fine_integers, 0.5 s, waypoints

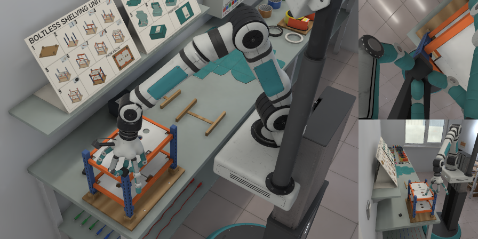R 389 403 289, 1 22 -98, -9 -97 -22, 25, tips 0 -21 132, 91 -30 144, 13 16 133, -12 15 133, -90 -29 145. Base. Camera -273 1051 1417, 41 -59 -70, -82 -57 1
38877,40304,28903,-29182,1319,45,2529,0,-2146,13226,9069,-2973,14404,1309,1602,13250,-1245,1539,13254,-9039,-2914,14477,0,0,0

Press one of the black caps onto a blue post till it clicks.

38532,40323,28235,-29458,1889,-335,1080,0,-1749,12936,9081,-2989,14392,1338,1317,13138,-1184,1304,13145,-8972,-2876,14514,-27,39,1
